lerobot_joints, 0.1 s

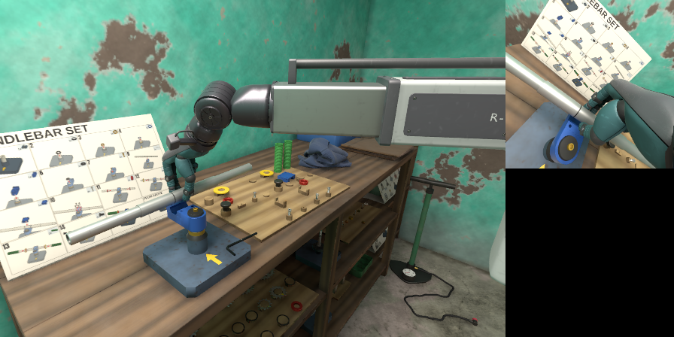R joints -45 88 146 -21 -57 36, 594 489 149, -1 0 -100, 97 26 0, 21, tips 15 28 122, 24 64 123, 6 64 122, -8 28 64, -17 31 57. Torso joints 687. Base. Camera 16 683 433, 78 -52 -36, -55 -84 2
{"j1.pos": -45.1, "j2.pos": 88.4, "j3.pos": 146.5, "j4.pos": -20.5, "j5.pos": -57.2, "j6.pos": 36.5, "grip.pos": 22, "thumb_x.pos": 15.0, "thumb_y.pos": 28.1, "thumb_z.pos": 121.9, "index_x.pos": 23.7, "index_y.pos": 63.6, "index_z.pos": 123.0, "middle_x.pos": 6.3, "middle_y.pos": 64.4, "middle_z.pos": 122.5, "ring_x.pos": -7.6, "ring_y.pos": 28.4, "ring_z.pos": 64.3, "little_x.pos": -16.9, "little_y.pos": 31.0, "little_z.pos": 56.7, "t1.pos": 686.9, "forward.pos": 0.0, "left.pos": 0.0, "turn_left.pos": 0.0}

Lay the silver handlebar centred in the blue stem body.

{"j1.pos": -45.0, "j2.pos": 87.8, "j3.pos": 146.8, "j4.pos": -20.7, "j5.pos": -56.5, "j6.pos": 37.4, "grip.pos": 6, "thumb_x.pos": 17.2, "thumb_y.pos": 41.3, "thumb_z.pos": 117.8, "index_x.pos": 22.8, "index_y.pos": 56.9, "index_z.pos": 122.0, "middle_x.pos": 6.0, "middle_y.pos": 59.4, "middle_z.pos": 120.7, "ring_x.pos": -8.0, "ring_y.pos": 28.8, "ring_z.pos": 63.5, "little_x.pos": -16.4, "little_y.pos": 31.0, "little_z.pos": 57.4, "t1.pos": 687.0, "forward.pos": -0.1, "left.pos": 0.1, "turn_left.pos": 0.0}
